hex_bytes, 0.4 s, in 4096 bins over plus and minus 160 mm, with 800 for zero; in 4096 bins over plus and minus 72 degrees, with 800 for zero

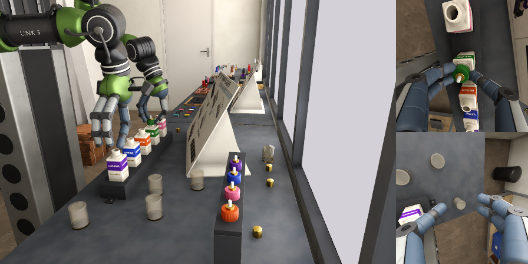R -187 195 541, -7 90 -43, -17 -43 -89, 52, tips 0 -35 145, 12 34 146, -12 34 146. L -167 249 904, -19 98 8, 90 21 -39, 22, tips 0 20 145, 12 -19 146, -12 -20 146. Base. Camera 377, -1 32 95, 100 2 0

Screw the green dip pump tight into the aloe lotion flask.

80080080080080080096F8008008008008008008008008008127E37E080A70F3A6C038008408048007C38038007CC804800800800
